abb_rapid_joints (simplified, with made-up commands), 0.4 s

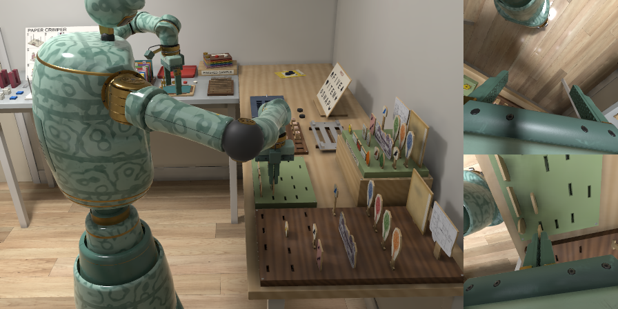R joints 87 60 -93 110 -129 96 -42, 449 -293 65, 0 -1 -100, 91 -42 0, 3. L joints 113 61 -90 141 -113 113 -137, 320 222 220, 0 0 -100, 0 100 0, 110. Torso joints 307. Base. Camera -122 -1271 748, 36 81 -47, 91 -42 -2
T_ROB_R: MoveAbsJ [87.0,59.6,-92.9,110.4,-129.4,96.5,-42.5], v10, fine, tool0;
T_ROB_R: g_MoveTo 2.7;
T_ROB_L: MoveAbsJ [112.9,61.0,-90.2,141.2,-112.8,112.8,-136.6], v10, fine, tool0;
T_ROB_L: g_MoveTo 110.0;
Set_torso [306.8];
Set_base [0.0,0.0,0.0];

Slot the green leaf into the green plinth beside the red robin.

T_ROB_R: MoveAbsJ [84.8,59.1,-93.3,109.3,-130.1,94.2,-41.7], v50, fine, tool0;
T_ROB_R: g_MoveTo 0.0;
